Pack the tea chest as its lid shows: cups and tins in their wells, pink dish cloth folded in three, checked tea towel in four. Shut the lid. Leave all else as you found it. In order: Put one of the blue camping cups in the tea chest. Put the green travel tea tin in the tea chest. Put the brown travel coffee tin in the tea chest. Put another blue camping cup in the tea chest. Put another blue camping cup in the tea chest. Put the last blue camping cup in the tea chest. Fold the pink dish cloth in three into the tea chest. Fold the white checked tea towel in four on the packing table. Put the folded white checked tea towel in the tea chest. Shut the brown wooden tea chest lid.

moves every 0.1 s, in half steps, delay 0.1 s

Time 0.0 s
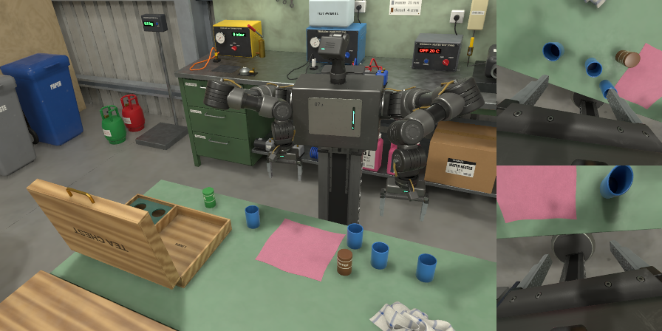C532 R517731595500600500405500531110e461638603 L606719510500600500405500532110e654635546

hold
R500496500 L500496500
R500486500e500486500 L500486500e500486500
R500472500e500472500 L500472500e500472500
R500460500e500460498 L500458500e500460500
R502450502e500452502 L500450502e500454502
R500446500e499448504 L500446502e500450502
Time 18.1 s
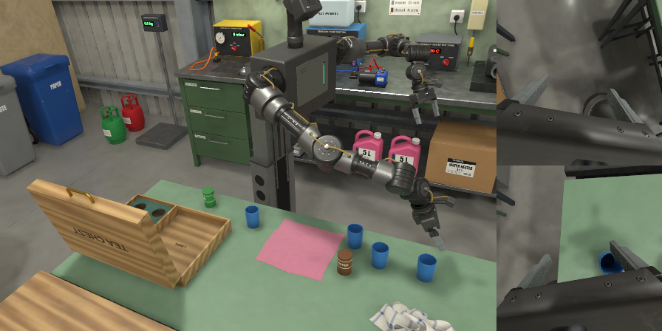C532 R639742509547588492475504403110e551674540 L682713665523590464416500446110e668653750

R475470471499514504500e482518496
R472472468499514504500e482518496
R468476467497514504500e482518496
R467478469497512504500e484514497
R469482471499510504500e488510498
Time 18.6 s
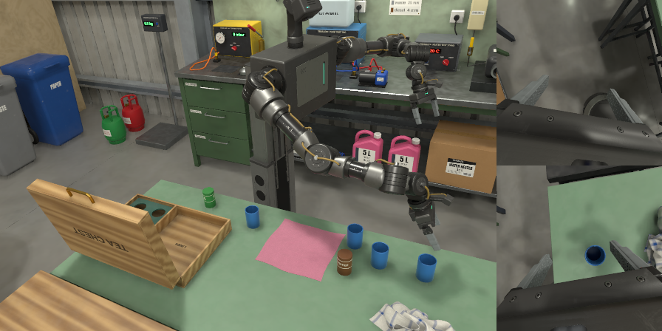C532 R633735502543589485465502406110e547677539 L682713665523590464416500446110e668653750

R474488476499508504500e490510498
R481490482499506504500e492508500
R488494489
R493498495500502500500
hold
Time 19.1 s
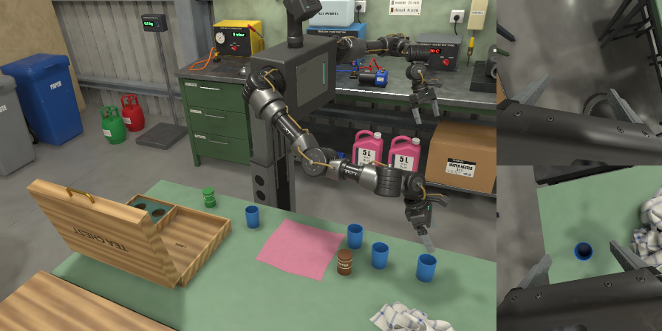C532 R628733497540590483460500409110e545680538 L682713665523590464416500446110e668653750

hold
hold
R500520500500500500465
R500540500
R500554502
R500552500
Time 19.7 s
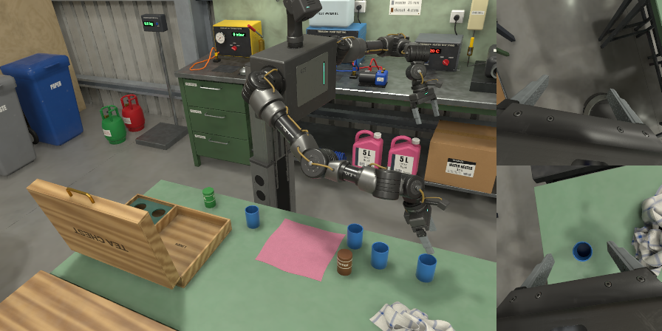C532 R627737497540590483459500409093e544681539 L682713665523590464416500446110e668653750

R500554502
R500554502
R500560500
R498566500498500502500
R498572500
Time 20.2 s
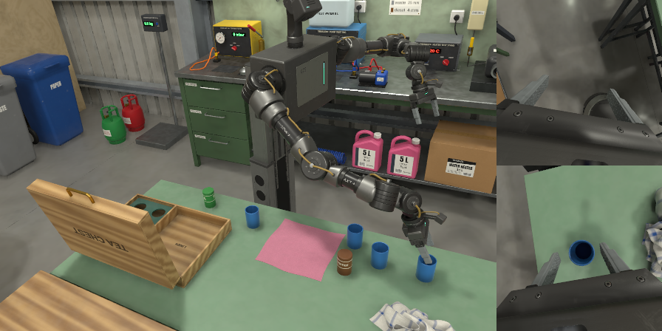C532 R628750497540590483459501409075e545685542 L682713665523590464416500446110e668653750

R500570500500500500500
R500546500
R500518500
hold
hold
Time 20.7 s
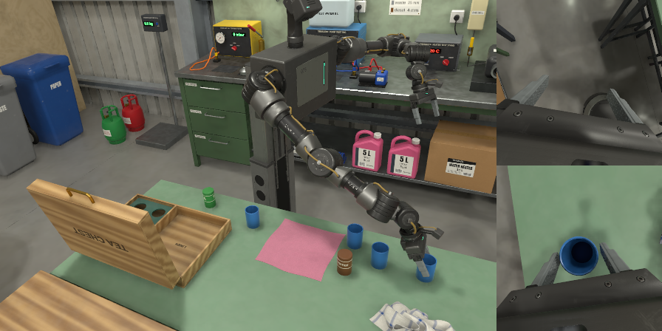C532 R628764497540590483460500409075e550685545 L682713665523590464416500446110e668653750

hold
hold
R500500500500500500476
hold
hold
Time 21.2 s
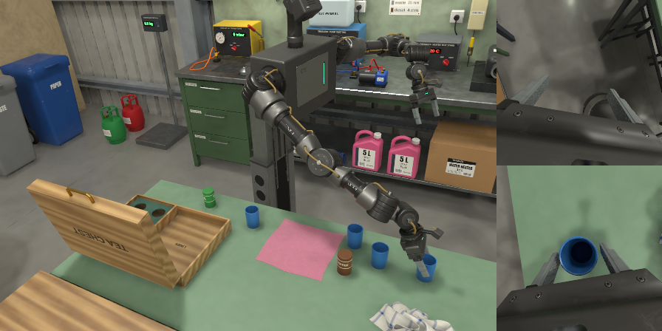C532 R628764497540590482459500409068e550685545 L682713665523590464416500446110e668653750

hold
hold
hold
R500480500500500500494
R500446500
R500416500
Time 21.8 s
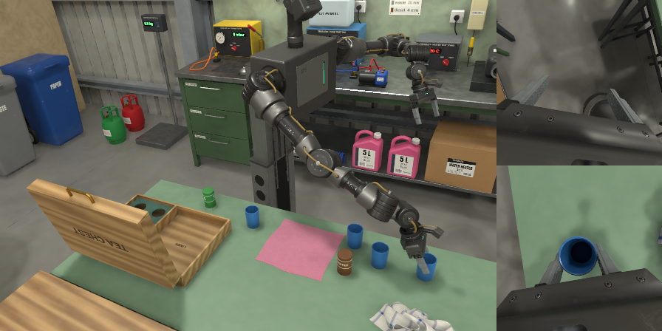C532 R628759497539590482459500409055e547685544 L682714665523590464416500446110e668653750

R498406500
R500406502
R500406500
R502424500
R502460500
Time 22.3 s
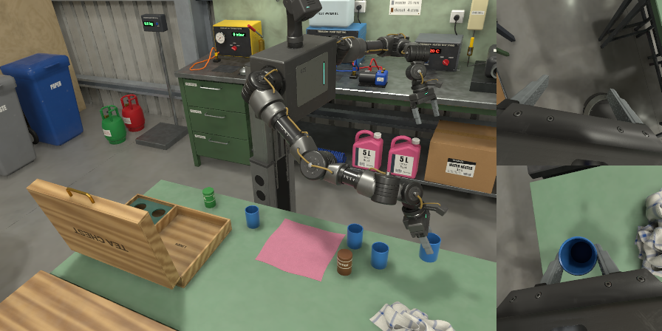C532 R627737496540590482459500409055e544682539 L682713665523590464416500446110e668653750

hold
hold
hold
B500500498
B500500493
B500500485
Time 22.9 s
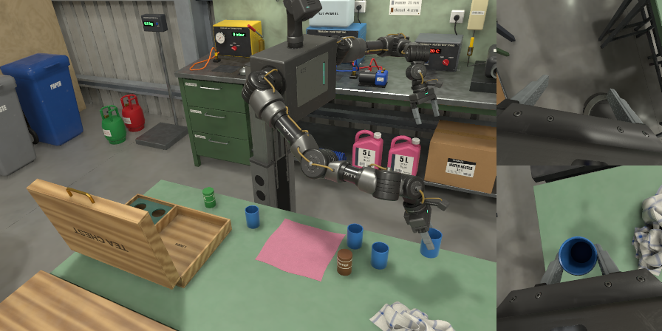C532 R627736496539590482459500409055e543681539 L682713665523590463416500446110e668653749

B500500477
R496500497 B500500469
B500500462
R496500499 L498498498 B500500454
R496500499 B500500447
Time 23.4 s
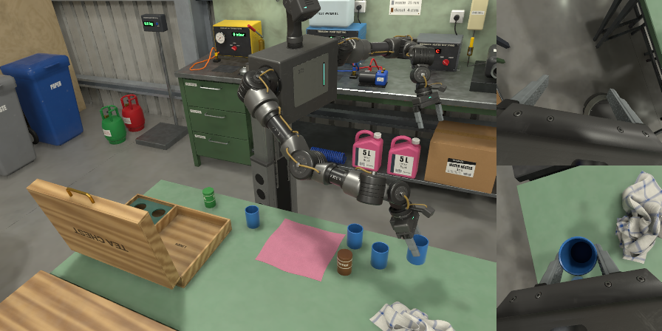C532 R609736487537590478450500413055e528681538 L681713649519590461411500455110e676653732

L498500498 B500500441
L498500498500502500500 B500500436
B500500431
R498498500 B500500425
B500500422
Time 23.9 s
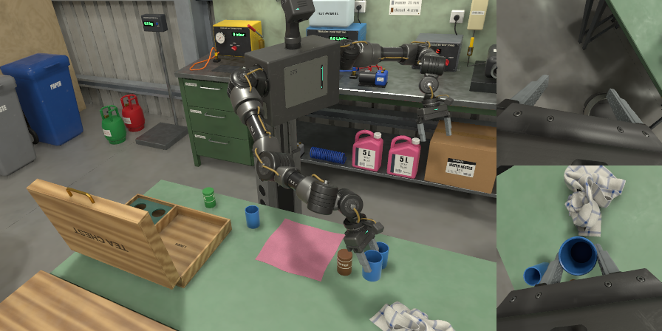C532 R571736475532590471434500425055e504681540 L674713619511590458403500475110e685653704

L498498500 B500500418
R498500502 B500500415
B500500413
B500500412
B500500411
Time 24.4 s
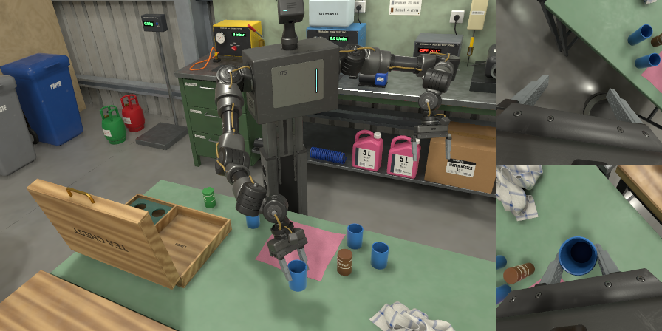C532 R506736471522590463413500450055e460681557 L649713574497590457400500507110e688653647

B500500412
B500500413
B500500413
R500498500500502502500 B500500415
B500500419
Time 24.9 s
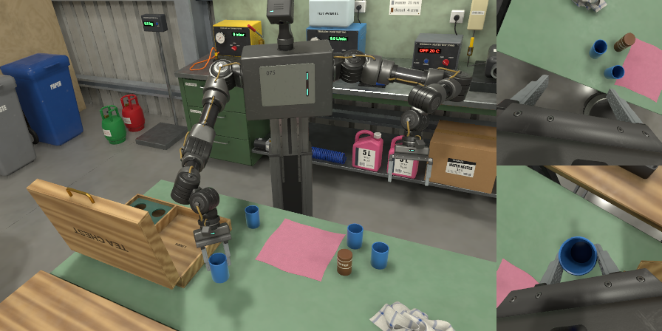C532 R451736485510590458403500476055e434681577 L618713544485590460406500535110e677653608

B500500424
B500500428
B500500432
B500500439
R502500500 B500500445
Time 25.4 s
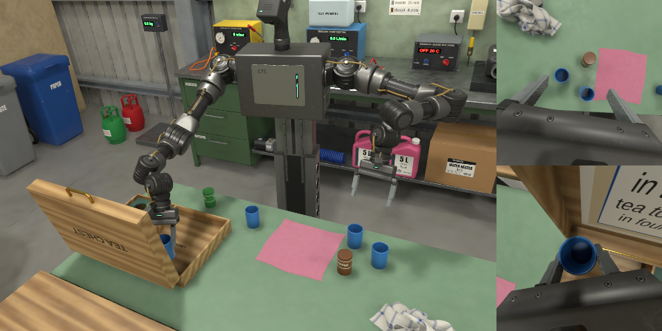C532 R404736513498590457400499504055e413681606 L581713525474590465419500559110e655653570

B500500450
L504500501 B500500457
B500500465
R502498498 B500500473
B500500481
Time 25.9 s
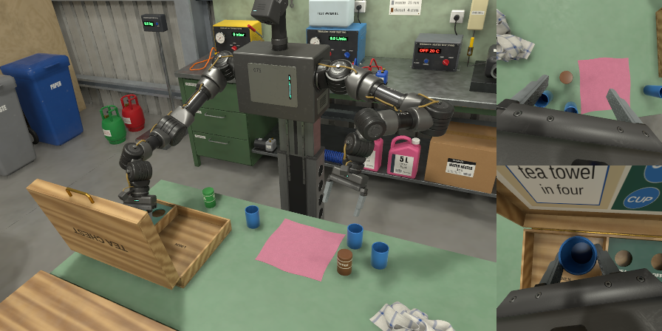C532 R380736536490590458402499521055e404682626 L556713518469590470430500571110e636653550

R502498498500498500500 L504500501 B500500489
R502498498
R502498498
hold
hold
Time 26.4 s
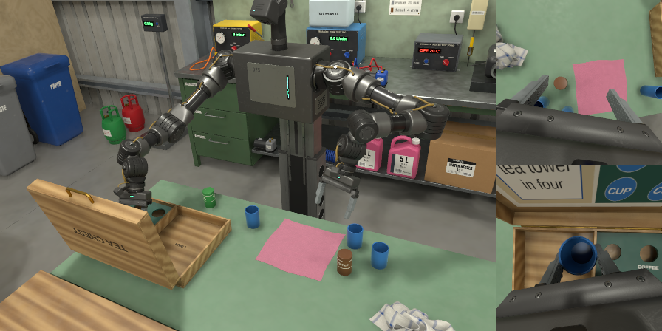C532 R375736541489590458403499524055e402681631 L551713517468590471433500574110e632653547

hold
R477500532500514500500
R455500562500528500500
R439500582500538500500
R441498580498536500500
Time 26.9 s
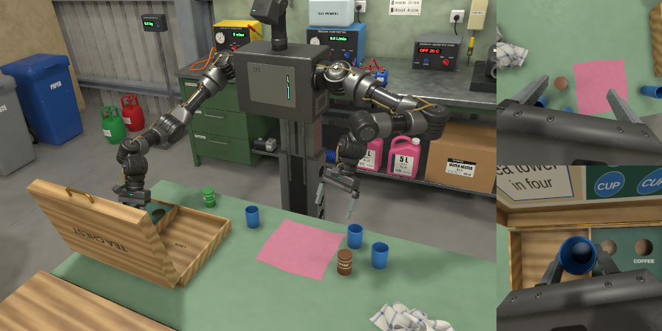C532 R371736547485590460405499533055e401684635 L551714517468590471433499574110e632653547

R441500580500536500500
R443502580500536500500
R441500580500538500500
R444500578500538500500
R441500582500538500500
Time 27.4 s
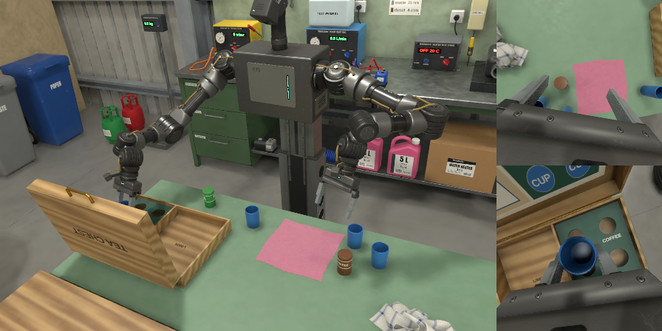C532 R355736569472590466423500563055e395692651 L551713517468590471433500574110e632653547

R443502580500536500500
R446506575500534500500
R454510566500530500500
R466522548500520500500
R482530527
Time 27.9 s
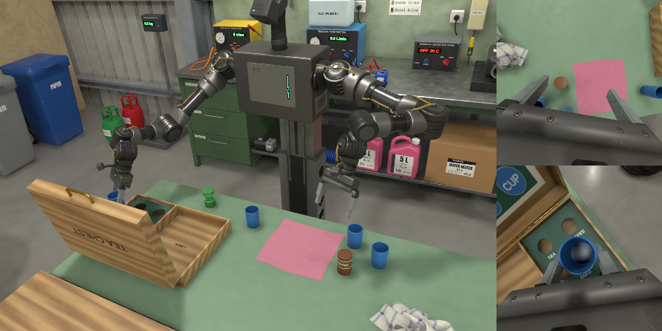C532 R343737586464590475443500582055e393694659 L551713517468590471433500574110e632653547

R491524513
R497512505
R500504502
hold
R500500500
